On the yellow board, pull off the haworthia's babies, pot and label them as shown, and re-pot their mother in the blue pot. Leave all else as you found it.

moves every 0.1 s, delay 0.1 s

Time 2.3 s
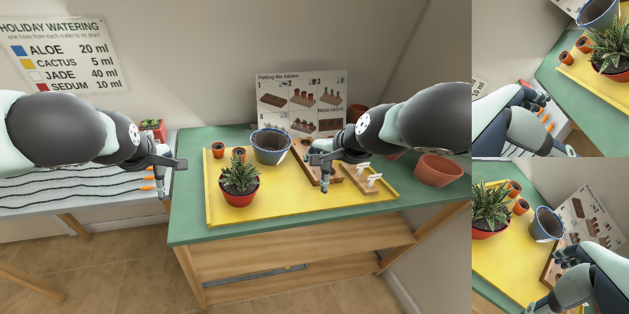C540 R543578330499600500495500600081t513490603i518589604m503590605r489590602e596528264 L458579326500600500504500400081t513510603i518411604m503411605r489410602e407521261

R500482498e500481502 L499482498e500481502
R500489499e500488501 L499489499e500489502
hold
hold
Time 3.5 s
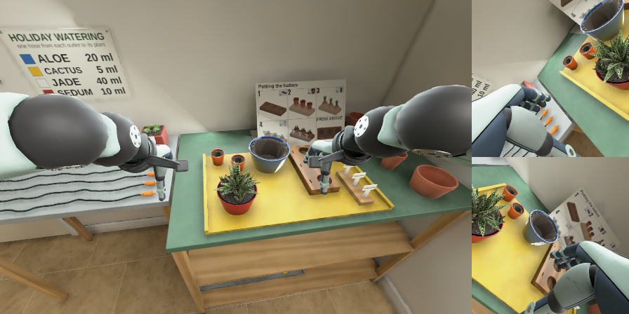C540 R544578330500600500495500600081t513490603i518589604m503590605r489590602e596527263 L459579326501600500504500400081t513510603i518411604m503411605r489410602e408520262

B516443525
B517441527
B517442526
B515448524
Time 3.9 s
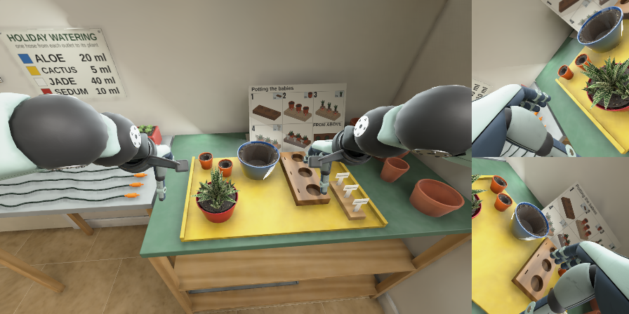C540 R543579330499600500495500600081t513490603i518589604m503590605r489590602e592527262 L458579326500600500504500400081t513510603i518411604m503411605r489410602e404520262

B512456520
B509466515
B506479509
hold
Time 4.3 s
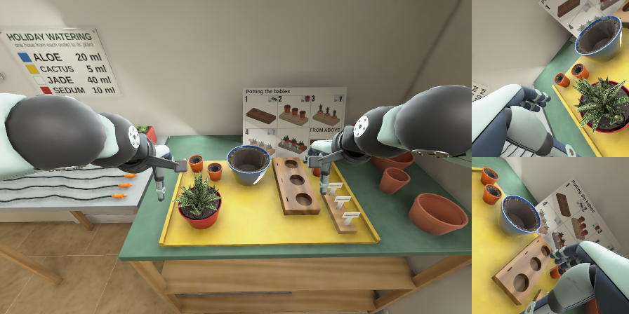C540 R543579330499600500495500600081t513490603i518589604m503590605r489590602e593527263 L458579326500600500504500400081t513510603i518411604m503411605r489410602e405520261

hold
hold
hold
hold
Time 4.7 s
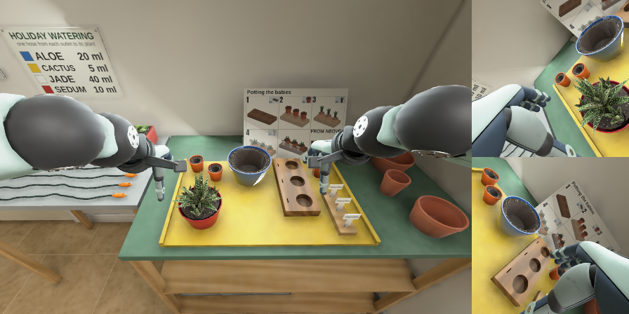C540 R543578330500600500495500600081t513490603i518589604m503590605r489590602e596527264 L458579326501600500504500400081t513510603i518411604m503411605r489410602e408520261

hold
hold
hold
hold
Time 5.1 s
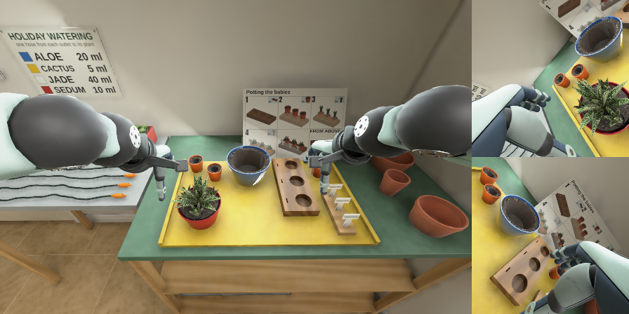C540 R543579330499600500495500600081t513490603i518589604m503590605r489590602e595527264 L458579326500600500504500400081t513510603i518411604m503411605r489410602e407520261

hold
Li501500500r500511501
Li502500500m501500500r500539494
Lm502500500r501551474
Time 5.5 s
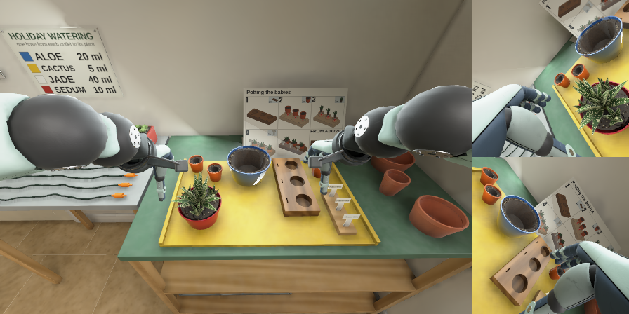C540 R543579330499600500495500600081t513490603i518589604m503590605r489590602e596527264 L458579326500600500504500400081t513510603i518411604m503411605r489417603e407520262

Lr502541458
Lr502519461
hold
hold
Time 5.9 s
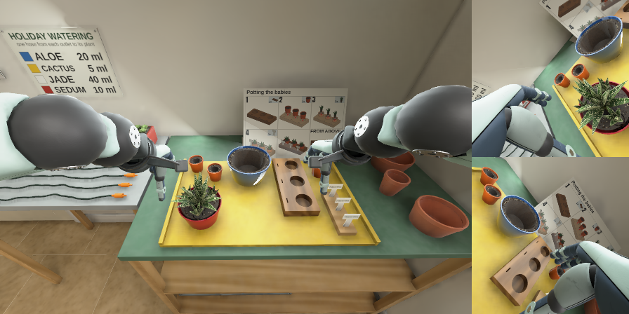C540 R543579330500600500495500600081t513490603i518589604m503590605r489590602e596527264 L458579326500600500504500400081t513510603i520411604m505411605r491466560e407520262

Lr500500497
hold
Ri501500500r500489501
Rm501500500r500467495
Ri502500500m502500500r501449473
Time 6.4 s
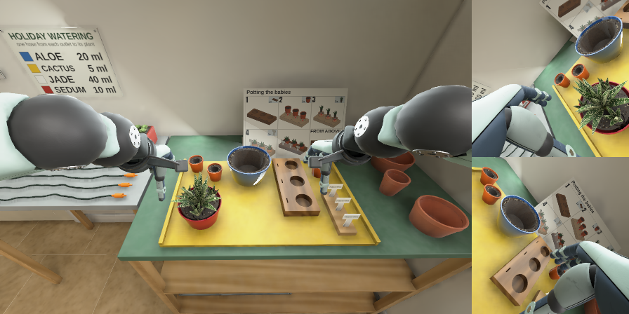C540 R543579330500600500495500600081t513490603i518589604m503590605r489583603e596527264 L458579326500600500504500400081t513511603i520411604m505411605r492466555e407520262

Rr502457459
Rr502479460
hold
hold
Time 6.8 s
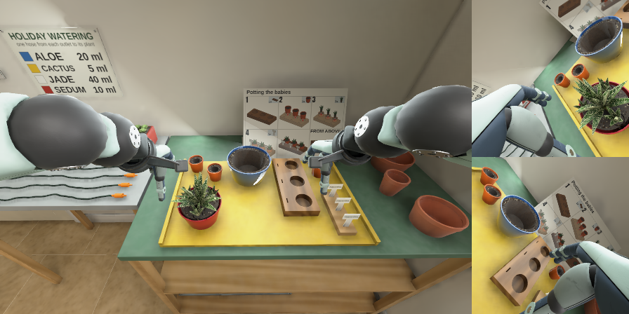C540 R543579330500600500495500600081t513490603i520589604m505590605r491534560e596527264 L458579326500600500504500400081t513511603i520411604m505411605r492466555e407520262

R506506509t500501500i500497501m500499500
R513513520t500504501i500493501m500496500
R519520531500501500500t500507501i500493501m500492500
R524523538t500508501i500495500m500490500
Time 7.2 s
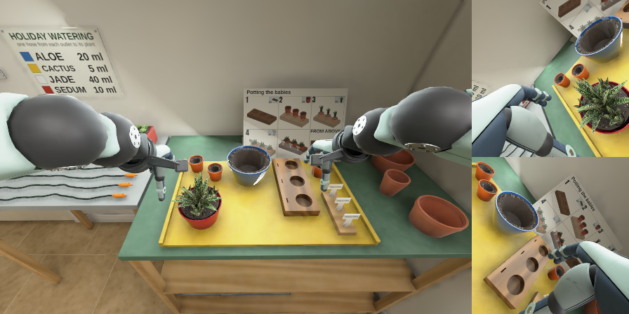C540 R547582336500600500495500600081t513492604i520584606m505587605r492534556e597529266 L458579326500600500504500400081t513511603i520411604m505411605r492466555e407520262

R526526542500501500500t500507501i500496500m500495500
R526526542t500501500i501500500m500499500
R526527543501501500500t500512501i500494501m500495500r500500499
R526526543501501500500t500500499i500499500m500499500
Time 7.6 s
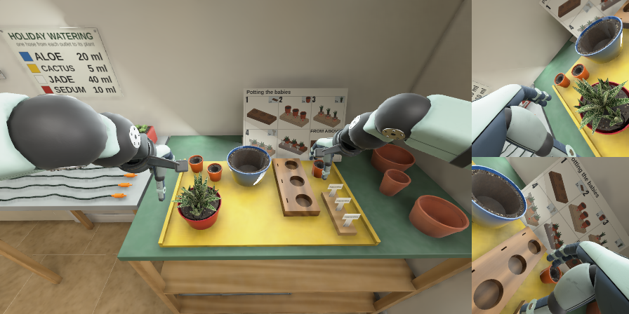C540 R558593354499600500497500600069t513499605i520580606m505580605r492534556e597535273 L458579326500600500504500400081t513511603i520411604m505411605r492466555e407520261

R526527543t500505500i499497500m500497500
R526527543500501500500t500496499i500501499m500501500
R525525540t500498500r500500501
R522522537501501500500
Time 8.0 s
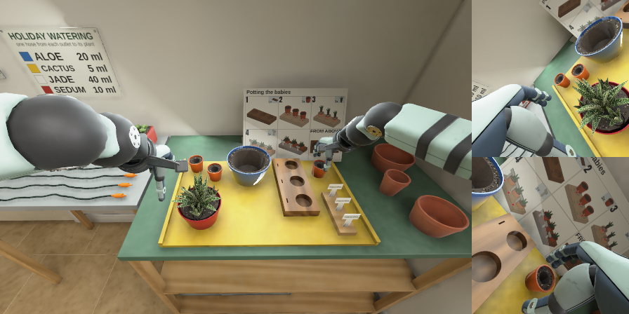C540 R570605373500600499498501600063t513502605i520577605m505578605r492534555e594542283 L458579326500600500504500400081t513511603i520411604m505411605r492466555e407520261

R517517528
R511511519501501499500
R505505509
R501501502
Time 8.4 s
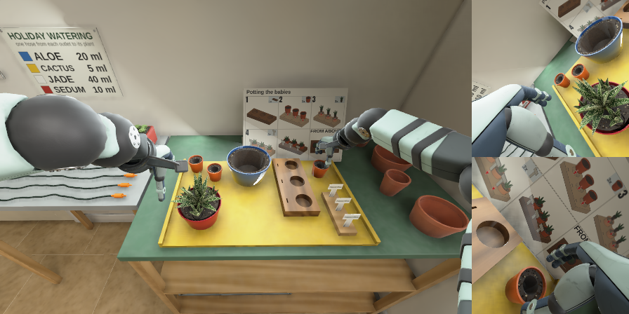C540 R577612384500600500499500600065t513501605i520578605m505578605r492534556e588548291 L458579326500600500504500400081t513511603i520411604m505411605r492466555e407520261

hold
hold
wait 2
R499498498
hold
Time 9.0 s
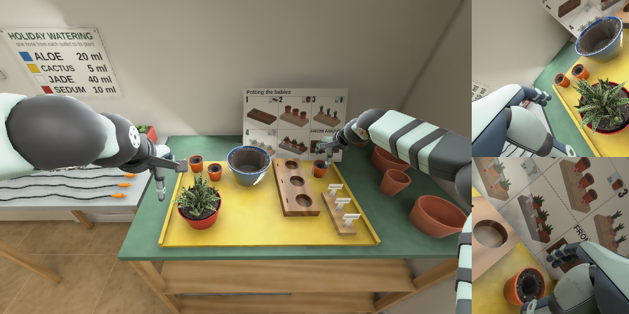C540 R577612384500600500500500600065t513501605i520578605m505578605r492534556e588549292 L458579326500600500504500400081t513511603i520411604m505411605r492466555e407520261

R499498498
hold
hold
R500510498500500501500
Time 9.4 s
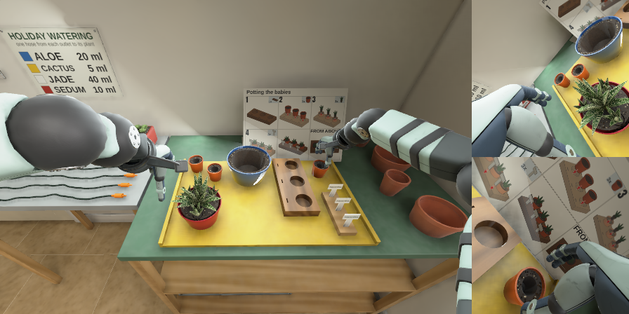C540 R577612384500600500500500600065t513501605i520578605m505578605r492534556e588549292 L458579326500600500504500400081t513511603i520411604m505411605r492466555e407520261

R501521497
R502525497e505516504
R501520498
R499511499
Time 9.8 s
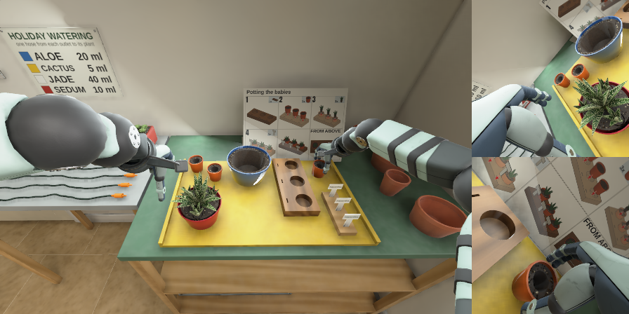C540 R577620383500600500500500600065t513501605i520578605m505578605r492534556e590552292 L458579326500600500504500400081t513511603i520411604m505411605r492466555e407520261

hold
hold
Rt500501500i500497500m500498500
Rt500505500i500494500m500495500
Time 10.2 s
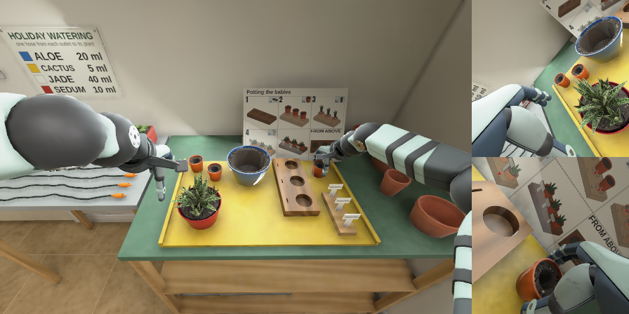C540 R577622383500600500500500600065t513501605i520578605m505578605r492534556e590554293 L458579326500600500504500400081t513511603i520411604m505411605r492466555e407520261

R500499499t500508500i500491500m500492500
Rt500510500i500494500m500490500
Rt500509500i500494500m500495500
Rt500499500i500498500m500495500
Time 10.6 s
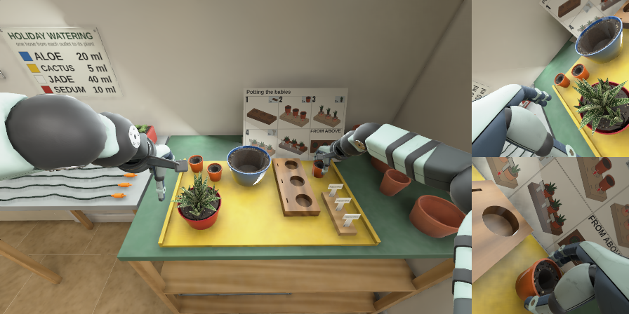C540 R577622384500600500500500600050t513508605i520570605m505570605r492534556e590554293 L458579326500600500504500400081t513511603i520411604m505411605r492466555e407520261

Rt500508499i500495500m500495499r500500499
Rt501520497i499490499m500491498r500500497
Rt502531494i499486499m500488497
Rt502529494i499487498m500487497
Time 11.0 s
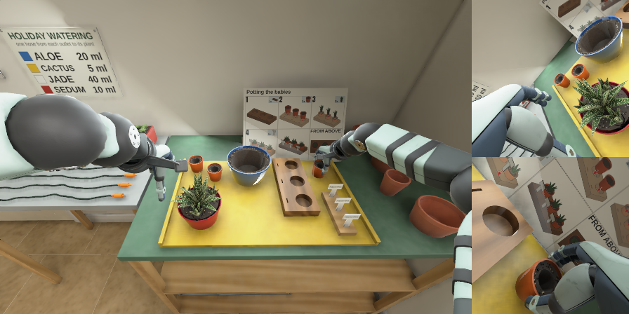C540 R577622383500600500500500600047t513509604i520568605m505569605r492534554e590554293 L458579326500600500504500400081t513511603i520411604m505411605r492466555e407520261

Rt502530493i499484497m500484496r500500498
Ri498484497r500500498
Rr500500498
R499497499
R497487499r500500498
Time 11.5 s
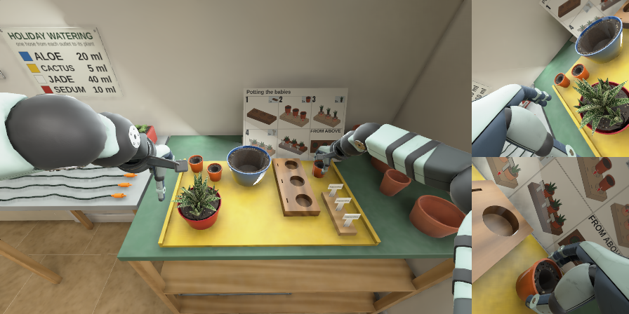C540 R577622383500600500500500600046t513510605i520567605m505568605r492534551e590554293 L458579326500600500504500400081t513511603i520411604m505411605r492466555e407520261

R492476500
R476473504
R461476508r500501498
R454486509
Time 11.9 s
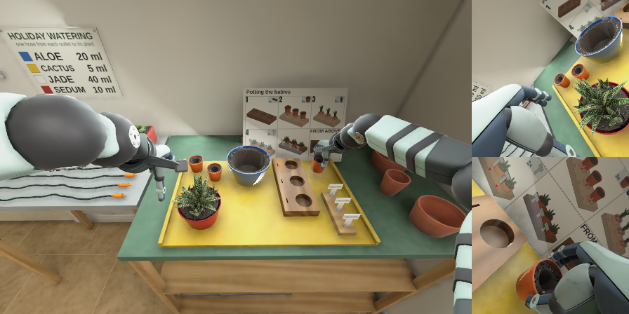C540 R572614385499600500500500600046t513510605i520567605m505568605r492534549e587550293 L458579326500600500504500400081t513511603i520411604m505411605r492466555e407520261

R454494509
R464499506
R475499504t503530493r499501499
R487499501
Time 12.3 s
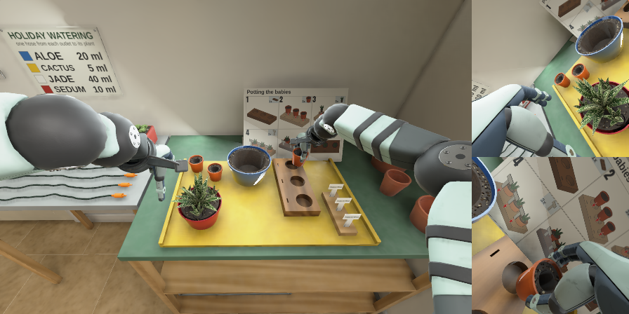C540 R555611388500600500500500600046t513510605i520567605m505568605r492535548e575548299 L458579326500600500504500400081t513511603i520411604m505411605r492466555e408520261

hold
R500499499
hold
R500500499
R500506498
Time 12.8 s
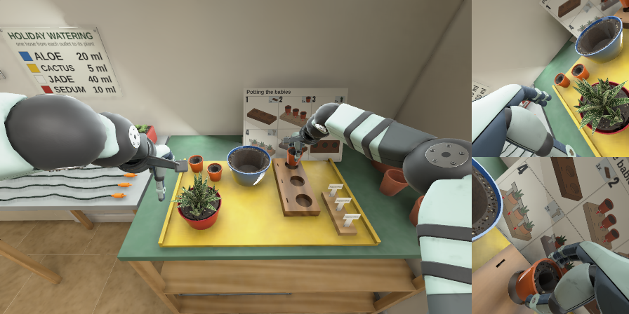C540 R552611389499600500500500600046t513510605i520567605m505568605r491536547e573548300 L458579326500600500504500400081t513511603i520411604m505411605r492466555e407520261

R500512498
R500515498
R500514499
R500512499
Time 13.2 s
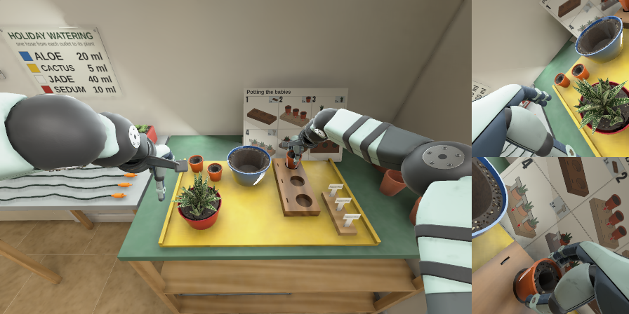C540 R552615389499600500500500600046t513510605i520567605m505568605r491536547e573550300 L458579326500600500504500400081t513511603i520411604m505411605r492466555e407520261

R500510498t501522496i499489498m500489497
R500506498t500508500i500496500m500496500
Rt500499500i500501500m500501500
hold
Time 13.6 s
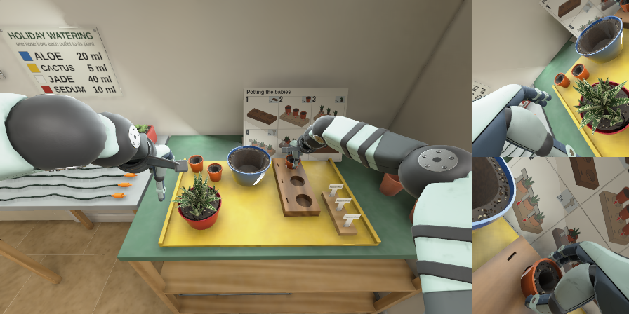C540 R552620389499600500499500600047t513509605i520568605m505569605r491536547e574552301 L458579326500600500504500400081t513511603i520411604m505411605r492466555e407520261

Ri500501500m500501500
Rt501500500i500501500m500501500
Rt500498500i500503500m500503500
Rt500494500i500507500m500506500r500499502
Rt499493500i500508500m500508500r500498505
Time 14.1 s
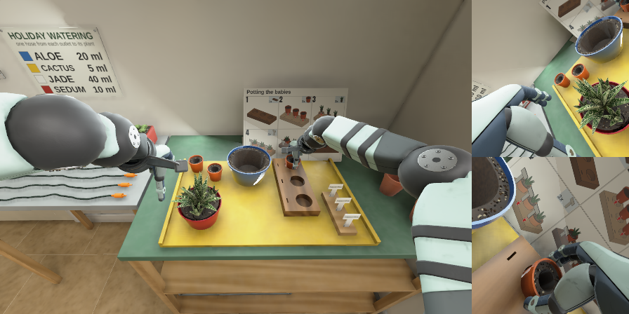C540 R552620389500600500500500600052t513506605i520570605m505571605r491536547e574552301 L458579326500600500504500400081t513511603i520411604m505411605r492466555e407520261

Rt500495500i500505500m500505500r501498506
Rt500499500m500501500
Rr500500504
hold
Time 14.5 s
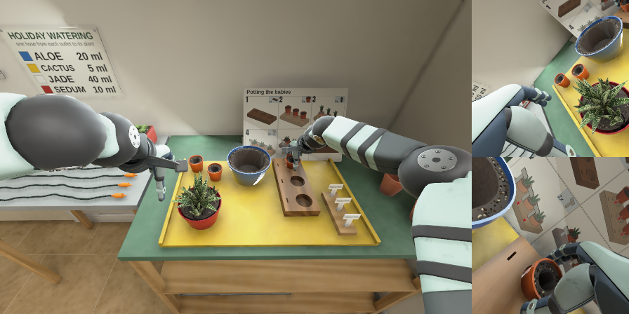C540 R552620389500600500500500600065t513500605i520577605m505578605r492534553e574552301 L458579326500600500504500400081t513511603i520411604m505411605r492466555e407520261

Rr500500502
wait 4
R501499499
hold
hold
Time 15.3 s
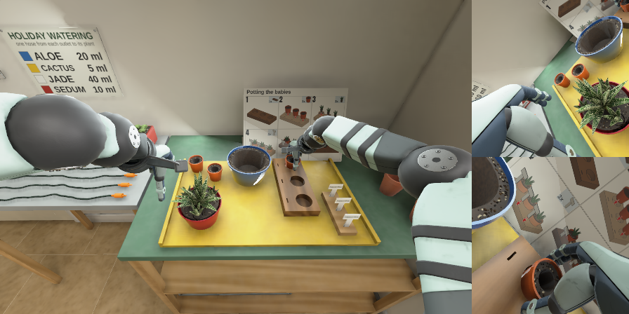C540 R552620389500600500500500600064t513501605i520577605m505577606r492534555e574552301 L458579326500600500504500400081t513511603i520411604m505411605r492466555e407520261

hold
R498486498
R494473498500498500500t500499500i499501500m500501500e496492498
R478467496500494500500
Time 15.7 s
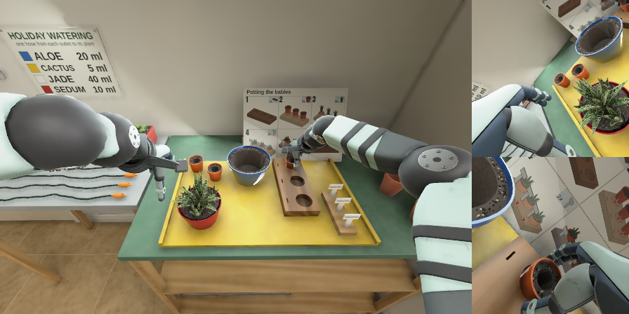C540 R552618389500600500500500600064t513501605i520577605m505577606r492534555e574551300 L458579326500600500504500400081t513511603i520411604m505411605r492466555e407520261

R461470493500491500500i500501500
R448474492500488500500
R444480491500486500500
R442485491500484500500
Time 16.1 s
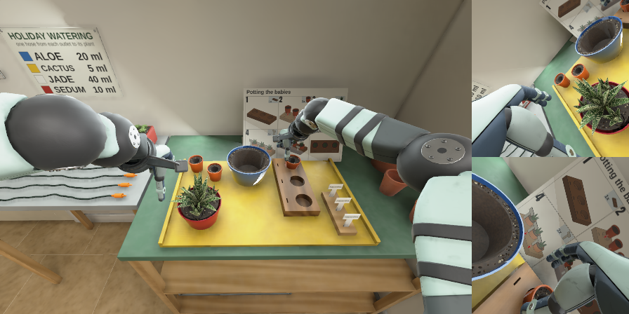C540 R537606387499600500487500599065t513500605i520578605m505578606r492534555e568545300 L458579326500600500504500400081t513511603i520411604m505411605r492466555e407520261

R442490491500483500500
R442495491500483500500
R441499491500483500500
R441502491501483500500
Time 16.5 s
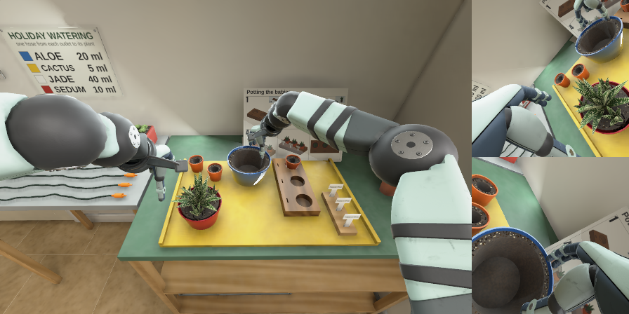C540 R513601384500600500464500593065t513500605i520578605m505578606r492534555e556543301 L458579326500600500504500400081t513511603i520411604m505411605r492466555e407520261

R442506491500483500500
R447513491500485500500
R454518492500488501500
R467519494501491501500
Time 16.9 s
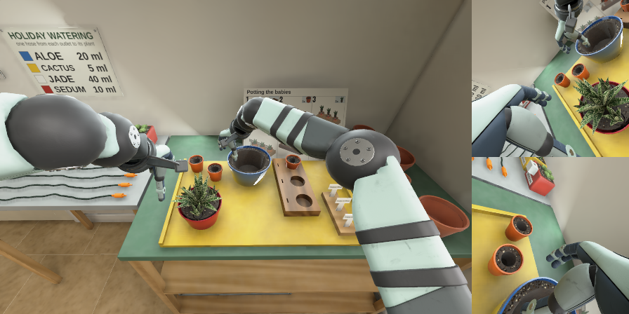C540 R488604381501600500442501582065t513500605i520578605m505578606r492534555e541547303 L458579326500600500504500400081t513511603i520411604m505411605r492466555e408520261

R480517496500495501500
R492510498500498500500
hold
R501499498
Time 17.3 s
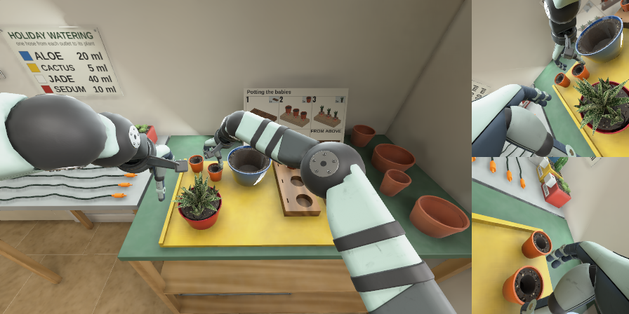C540 R478611380500600500435500576065t513500605i520578605m505578606r492534555e534552304 L458579326500600500504500400081t513511603i520411604m505411605r492466555e408520261

R501499498
hold
hold
R502500499
hold
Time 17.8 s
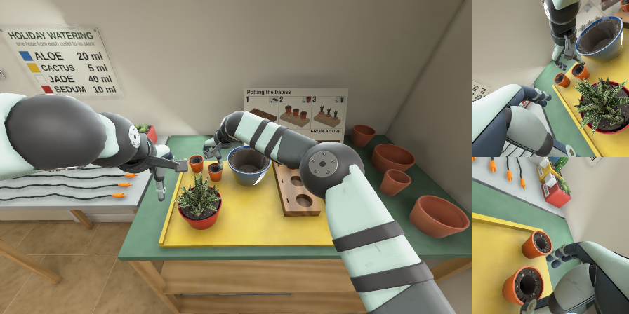C540 R478611380500600500435500576065t513500605i520578605m505578606r492534555e534552304 L458579326500600500504500400081t513511603i520411604m505411605r492466555e408520261

hold
hold
R501511497500500501500
R501522496e506515506
R502525497
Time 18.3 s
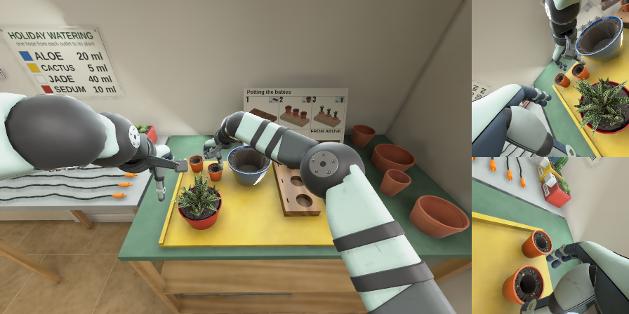C540 R478613380500600500435500576066t513500605i520578605m505578606r492534555e535553304 L458579326501600500504500400081t513511603i520411604m505411605r492466555e408520261

R502521498
R501512498
hold
hold
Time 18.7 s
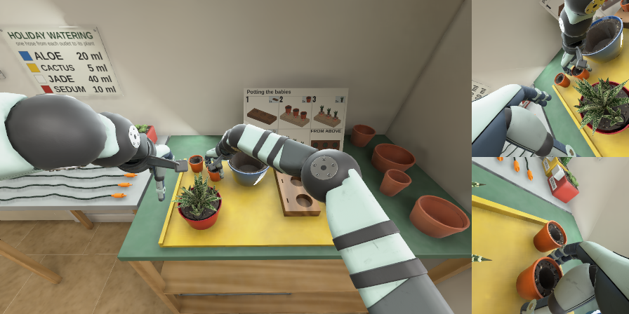C540 R478622379500600500435500576066t513500605i520578605m505578606r492534555e537558306 L458579326500600500504500400081t513511603i520411604m505411605r492466555e408520261

Rt500501500i500498500m500499500
Rt500505500i500495500m500495500
Rt500508500i500492500m500492500
Rt500510500i500490500m500490500
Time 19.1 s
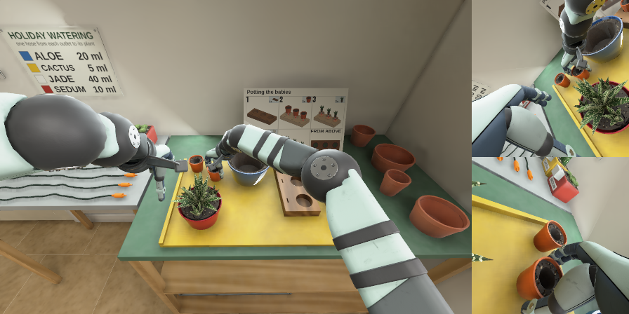C540 R478622379500600500435500576060t513503605i520575605m505575606r492534555e537558306 L458579326500600500504500400081t513511603i520411604m505411605r492466555e408520261

Rt500501500i500499500m500499500
Rt500507500i499497500m500496499r500500499
Rt501518498i499492499m500492498r500500498
Rt502529494i499486498m500486496r500500497
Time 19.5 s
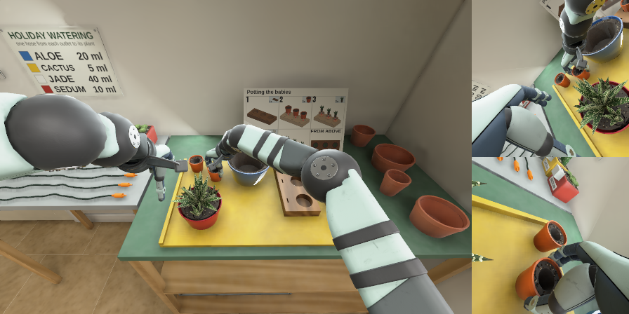C540 R478622379500600500435500576049t513508605i520570605m505570605r492534555e537558306 L458579326500600500504500400081t513511603i520411604m505411605r492466555e408520261

Ri499486498
Rt502529493i499484497m499484496r500500498
Ri499484498r500500498
Rr500500498
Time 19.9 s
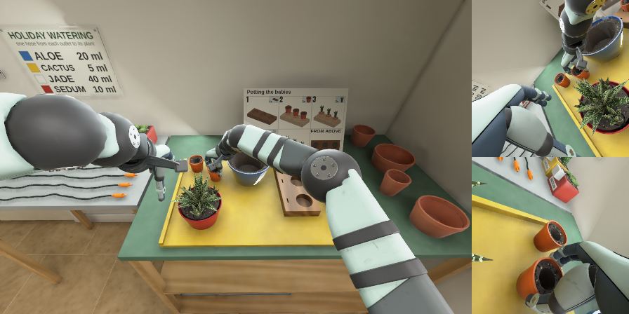C540 R478622379500600500435500576046t513510605i520568605m505569605r492534552e537558306 L458579326500600500504500400081t513511603i520411604m505411605r492466555e408520261

Rt501529493r500500498
R501497498
R501487494r500500498
R503477486
